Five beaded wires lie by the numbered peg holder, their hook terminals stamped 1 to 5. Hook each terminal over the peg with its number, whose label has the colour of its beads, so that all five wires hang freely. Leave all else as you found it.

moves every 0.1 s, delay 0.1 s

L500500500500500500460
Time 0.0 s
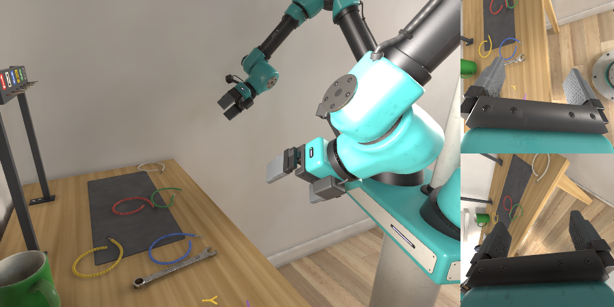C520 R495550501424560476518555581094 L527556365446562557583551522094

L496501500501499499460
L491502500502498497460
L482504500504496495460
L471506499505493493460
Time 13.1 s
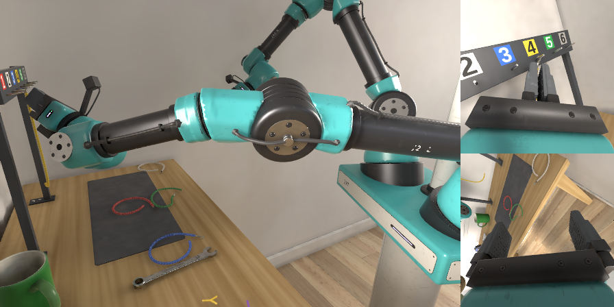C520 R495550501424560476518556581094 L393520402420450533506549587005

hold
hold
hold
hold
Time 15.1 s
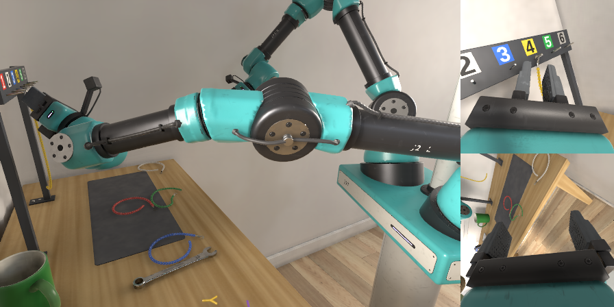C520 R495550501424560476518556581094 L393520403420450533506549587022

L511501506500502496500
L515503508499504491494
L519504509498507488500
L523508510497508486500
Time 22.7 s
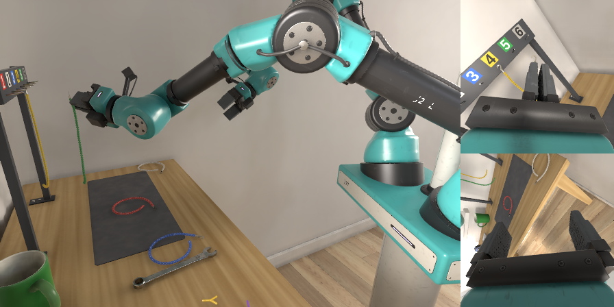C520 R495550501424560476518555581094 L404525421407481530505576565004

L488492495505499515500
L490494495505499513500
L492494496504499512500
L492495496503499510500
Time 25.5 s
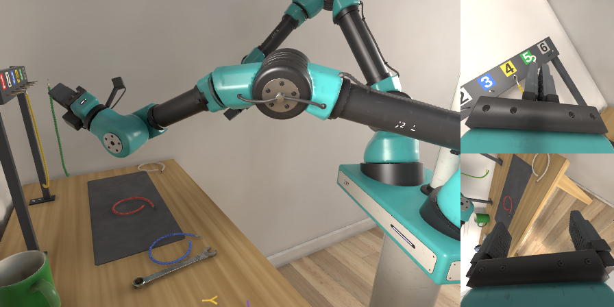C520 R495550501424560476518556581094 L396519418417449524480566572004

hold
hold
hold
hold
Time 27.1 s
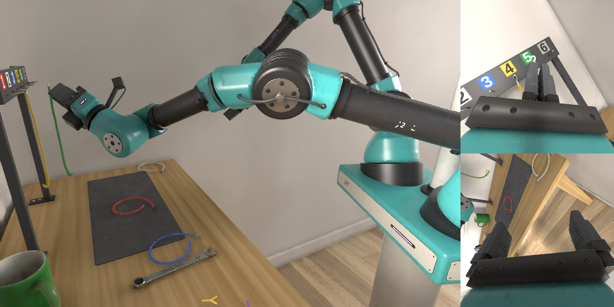C520 R495550501424560476518556581094 L396519418417449524480566572004

hold
hold
hold
hold
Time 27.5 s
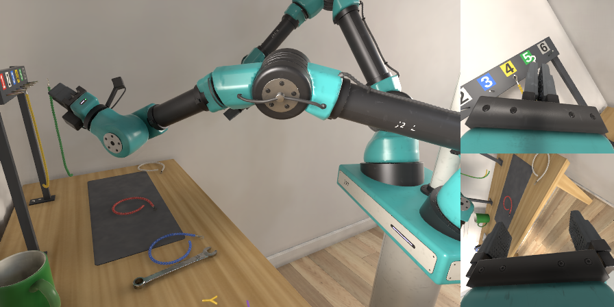C520 R495550501424560476518556581094 L396519418417449524480566572004

hold
hold
L497500502500500498500
L492499504499500496500
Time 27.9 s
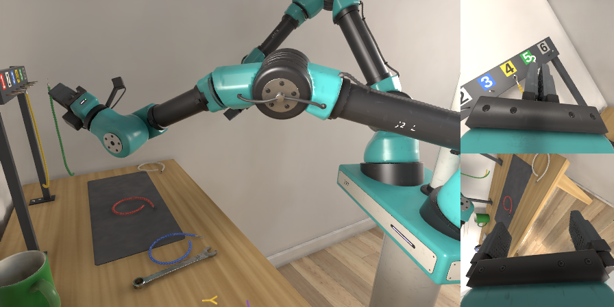C520 R495550501424560476518556581094 L396519418417449524480566572004

L487499505498500494500
L483500503498500493500
L484501499499500495500
L486502496
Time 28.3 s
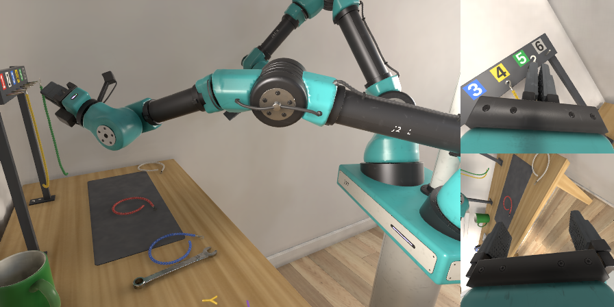C520 R495550501424560476518555581094 L390518419413457525486569571004

L490501496
L495502496
L499501495
L502501494
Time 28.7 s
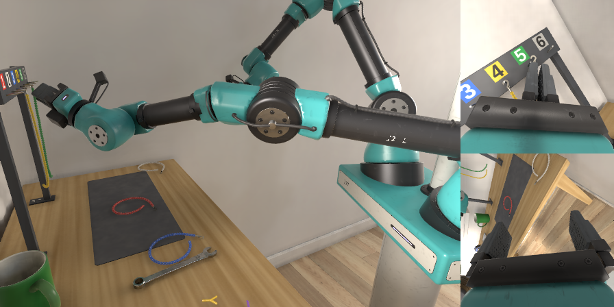C520 R495550501424560476518555581094 L387519418413458525487569571004

L503501494
L503501494
L502503497
L501502499
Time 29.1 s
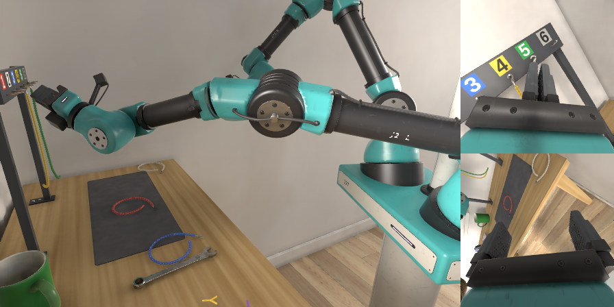C520 R495550501424560476518556581094 L388520415413458525487569571004

L500502500
hold
hold
hold
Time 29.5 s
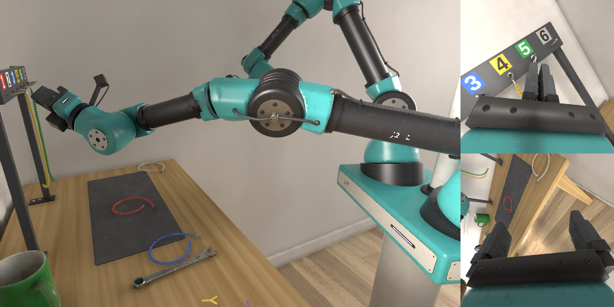C520 R495550501424560476518556581094 L388520415413458525487569571004

hold
hold
hold
hold
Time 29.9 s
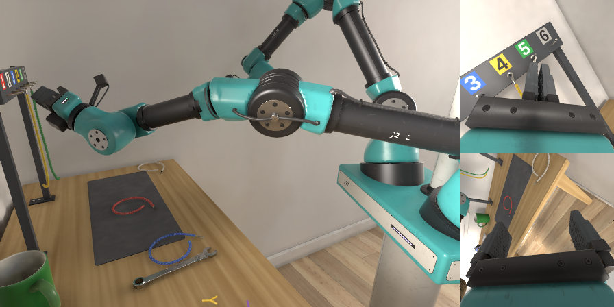C520 R495550501424560476518556581094 L388520415413458525487569571004

L500500500500500500518
hold
hold
L500500500
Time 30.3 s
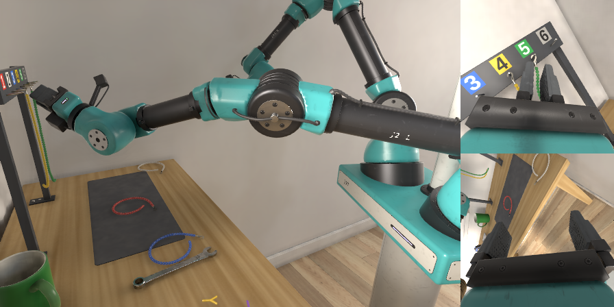C520 R495550501424560476518556581094 L388520415413458525487569571019

hold
hold
hold
L500501501
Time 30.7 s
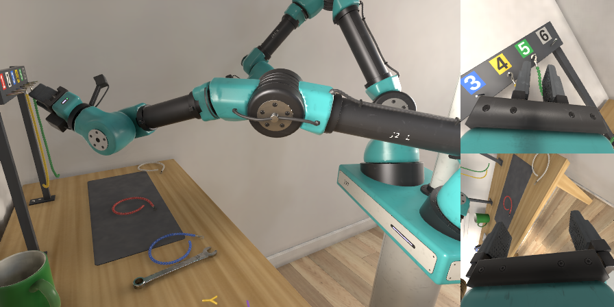C520 R495550501424560476518556581094 L388520415413458525487569571022

L502502503
L505502505
L508501506499501498500
L511502507496502495500
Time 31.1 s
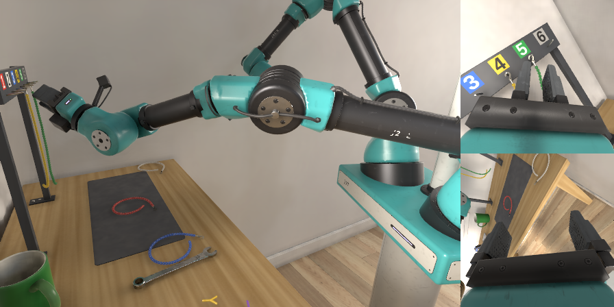C520 R494550501424560476518556581094 L389521417413458525487570571022

L515503506493504492494
L519505506489504490500
L521506504486504490500
L521506503484504492500
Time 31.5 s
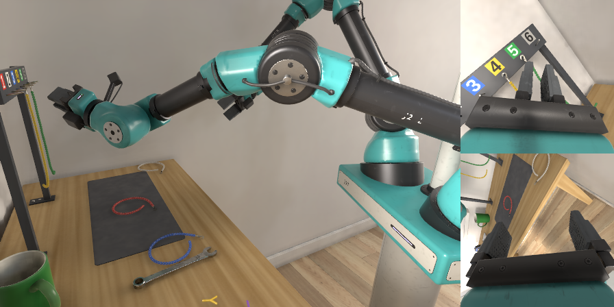C520 R495550501424560476518556581094 L397523419410473534499579561016

L520508501482503493500
L519508501482503494500
L519508500482504495500
L520508499482504496500
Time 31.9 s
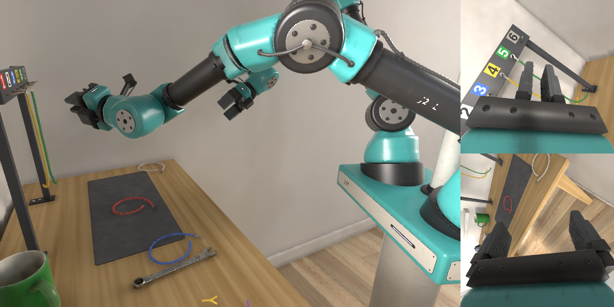C520 R495550501424560476518556581094 L406526420410492543510592538016

L521509497482503497500
L522509497482504497500
L522510496482504497500
L524511495482505498500
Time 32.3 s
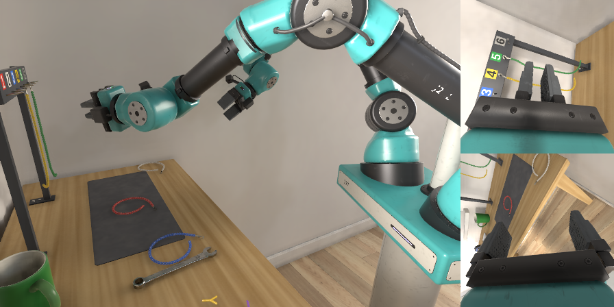C520 R495550501424560476518556581094 L415531419412509547516598511016

L525512495483505498500
L526512493483505498500
L526513493482505498500
L527514491482506499500
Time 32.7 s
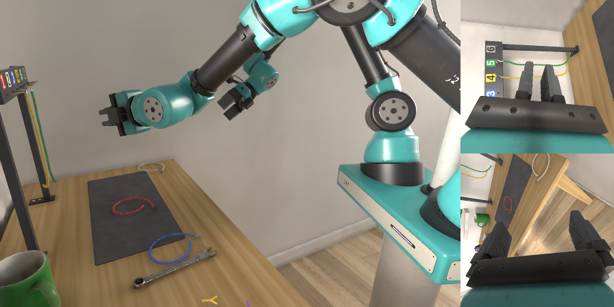C520 R495550501424560476518556581094 L427536416416524549518597483016

L528515491483506499500
L530516489483506499500
L531516489483507499500
L531517487483507499500
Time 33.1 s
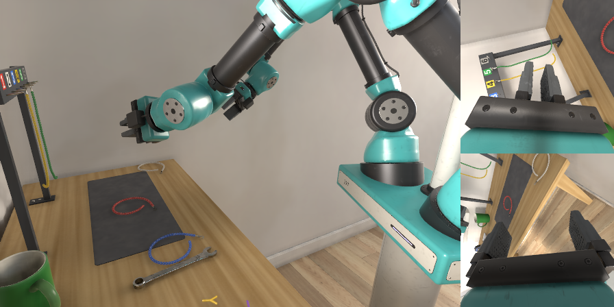C520 R495550501424560476518556581094 L440543412421538548516588456016

L532519487483507499500
L534520486483508500500
L533520485483508500500
L533522483483508500500
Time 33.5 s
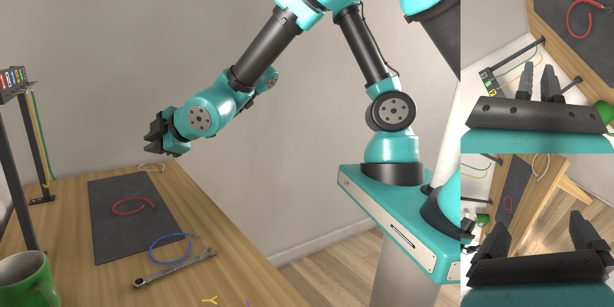C520 R495550501424560476518556581094 L454551406426550545509574433016

L534522483483508500500
L535524482483507500500
L533525482483507501500
L531526482483506501500
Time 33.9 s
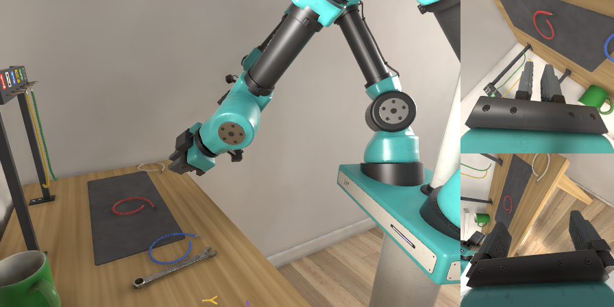C520 R495550501424560476518556581094 L470562398431561539500554416016

L528525483483505501500
L524524484482504501500
L520523484482503500500
L515522486482501499500
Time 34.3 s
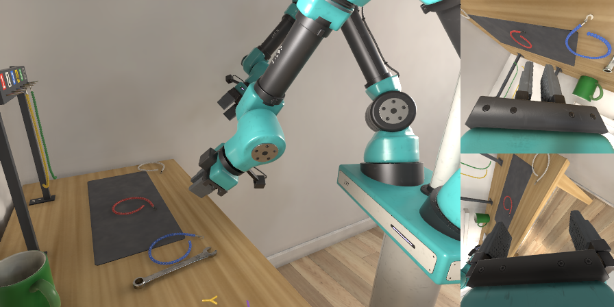C520 R495550501424560476518556581094 L481572390432568526493529405016

L510520489483500499500
L507518492484500498500
L503515493487499497500
L499512496492499498500
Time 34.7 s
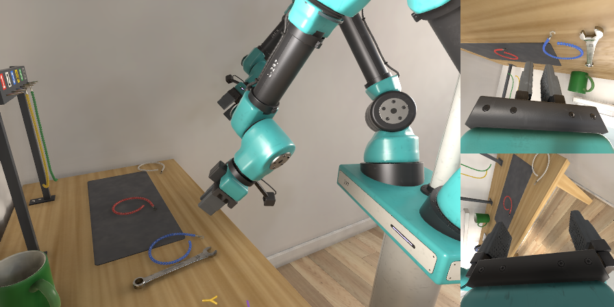C520 R495550501424560476518556581094 L486581386433574509493506400016

L498509498496499498500
L498504499
L499501500499500500500
hold
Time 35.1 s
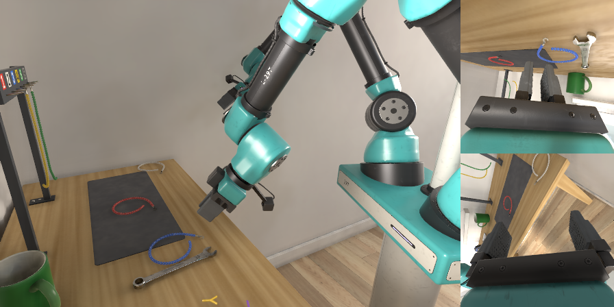C520 R495550501424560476518555581094 L485584385435576504494500400016

hold
L491505499500501500500
L481510499
L475515500500502500500
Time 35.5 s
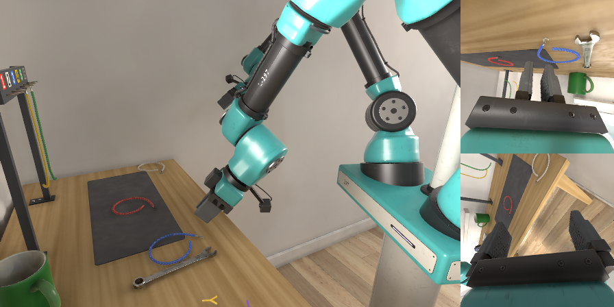C520 R494550501424560476518555581094 L482585385435576504493500400016

L474517501501503500500
L479518499501503500500
L486516499
L493511500
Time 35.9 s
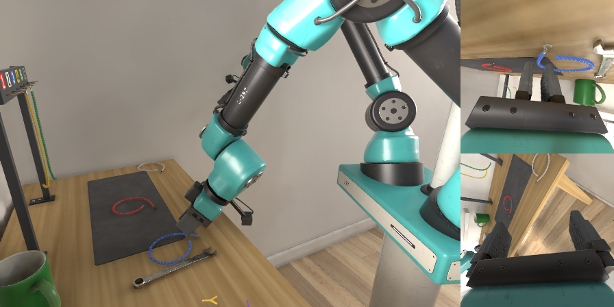C520 R495550501424560476518555581094 L472593385435576507490500401016

L497508500
hold
L500503500
hold
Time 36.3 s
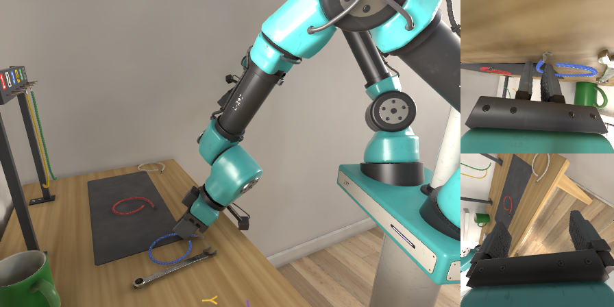C520 R495550501424560476518556581094 L471595385435576507490500401016

hold
L500502500
L500501500500500500484
hold
hold
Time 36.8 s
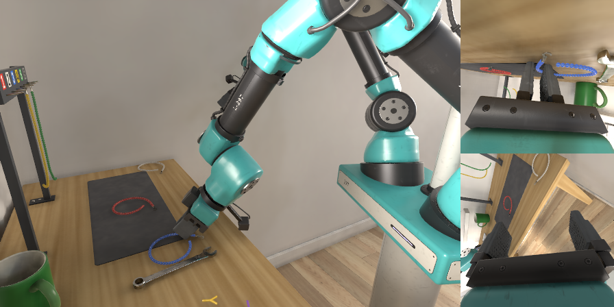C520 R495550501424560476518556581094 L471595385435575507490500401009

L500500500
hold
hold
L500495500500500501500
L499487501500501502500
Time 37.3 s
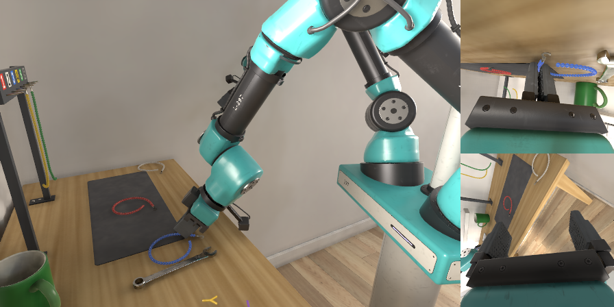C520 R495550501424560476518556581094 L471595385435575507490500401005

L497477501500502503500
L495469502499504504500
L491460504498508506500
L487455506498511507500
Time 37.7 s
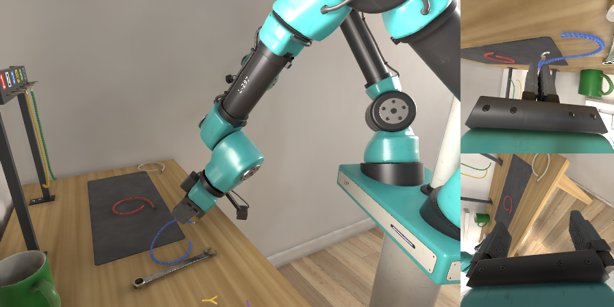C520 R494550501424560476518556581094 L469583385431572510485498401005

L484456507496514508500
L482459509495515509500
L480462509494515509500
L479464509493515509500
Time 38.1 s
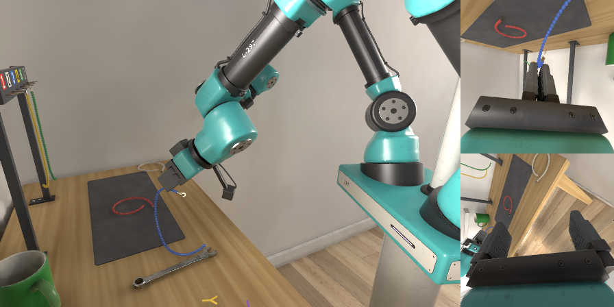C520 R494550501424560476518556581094 L462564389426564520465489407005

L479469509493514509500
L478470509492514509500
L479472508491514508500
L479472508491514508500
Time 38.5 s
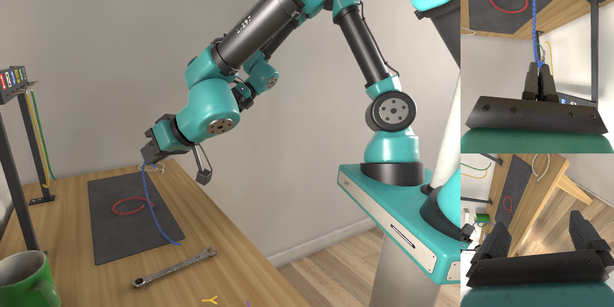C520 R495550501424560476518555581094 L453551393423557530448472419005

L478474508490513509500
L478476508489512509500
L479479508489512508500
L479480508488512507500
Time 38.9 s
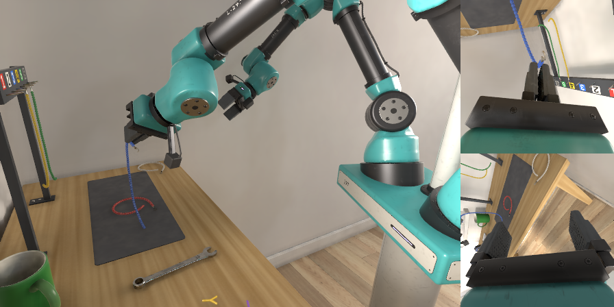C520 R495550501424560476518555581094 L444540396423552537438453437005

L479481507487511507500
L481482506487510507500
L481483505487510507500
L481485505486509507500
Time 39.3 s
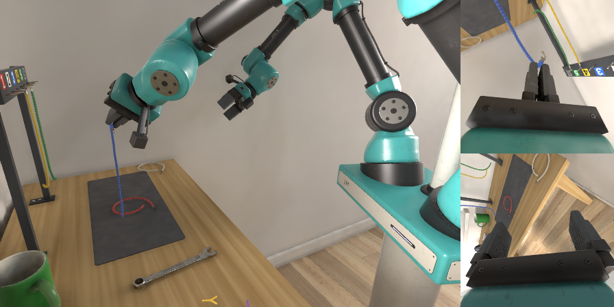C520 R495550501424560476518555581094 L435531399424552540435436460005

L482486504486509507500
L482485504485509507500
L483487502485507506500
L483489503484507506500
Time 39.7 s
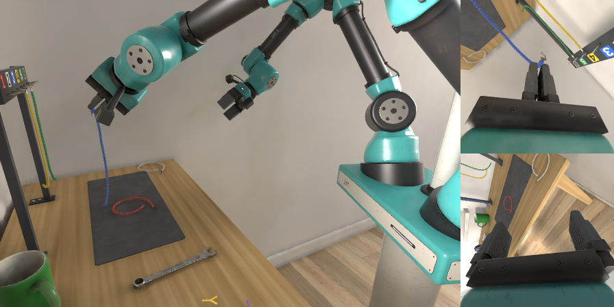C520 R494550501424560476518555581094 L427525400425553538438423485005

L483489501484507507500
L484490501484506506500
L485490500484505506500
L485490500483505506500
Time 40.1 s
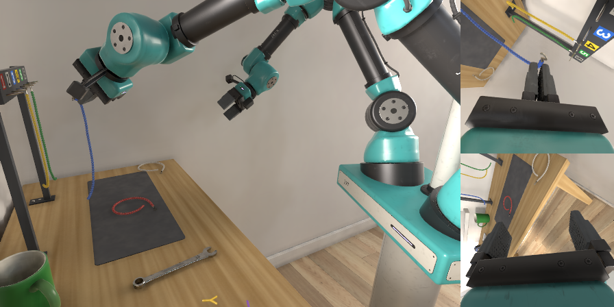C520 R494550501424560476518555581094 L420520401423556532445417511005

L485491500483504506500
L486491500483504506500
L487493498483504506500
L487493498483503506500
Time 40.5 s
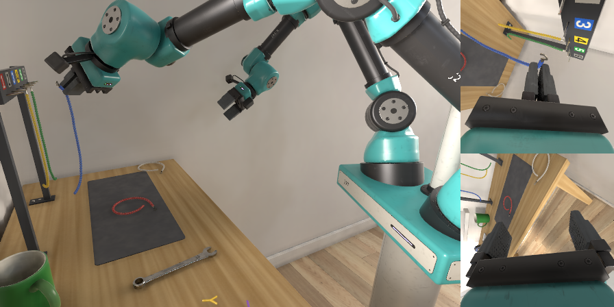C520 R494550501424560476518555581094 L414516401420556522453419536005

L488493497483502505500
L490494498485502505500
L491495498487501505500
L491495497489501505500
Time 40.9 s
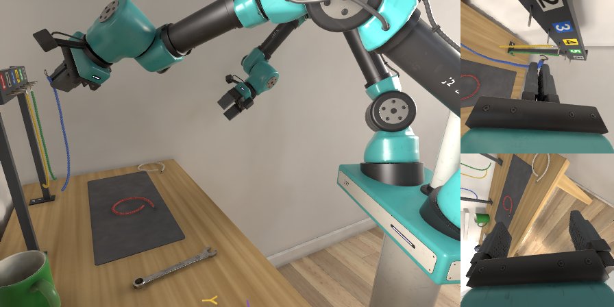C520 R495550501424560476518555581094 L409514400417554511461427556005

L492495497491501504500
L492497497494500503500
L493497497496500503500
L495497497498500502500
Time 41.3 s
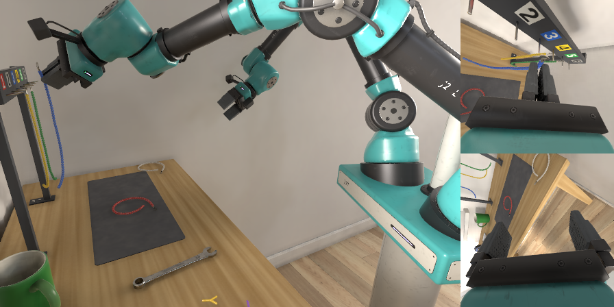C520 R494550501424560476518555581094 L405512399414550505465433565005

L498498498
hold
hold
hold
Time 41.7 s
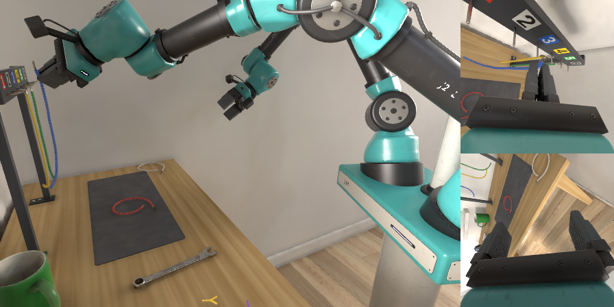C520 R494550501424560476518556581094 L404511398413549505466433566005

hold
hold
hold
hold
